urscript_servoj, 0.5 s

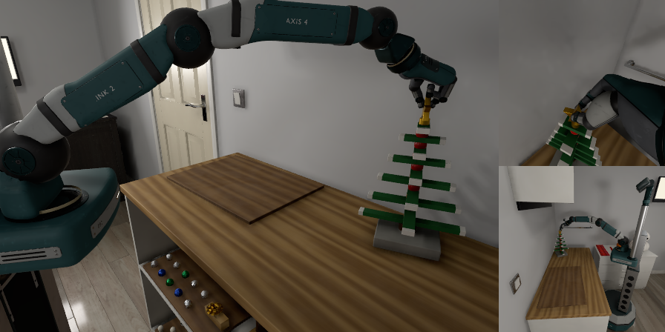R joints -2 52 43 35 48, 877 70 1186, 33 46 -82, 83 -56 2, 1, tips 15 33 124, 17 53 125, 6 45 63. Torso joints 677. Base. Camera 373 -594 1322, 12 93 -35, 99 -14 -4
servoj([-0.0424, 0.9105, 0.7447, 0.6168, 0.8461])
rq_move(253)
set_thumb([0.015, 0.033, 0.124])
set_index([0.017, 0.053, 0.125])
set_middle([0.006, 0.045, 0.063])
set_torso([0.677])
set_base([0.000, 0.000, 0.0000])

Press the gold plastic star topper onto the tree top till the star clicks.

servoj([-0.0424, 0.9132, 0.7394, 0.6153, 0.8465])
rq_move(223)
set_thumb([0.015, 0.023, 0.123])
set_index([0.016, 0.065, 0.125])
set_middle([0.006, 0.044, 0.065])
set_base([0.000, 0.000, 0.0005])
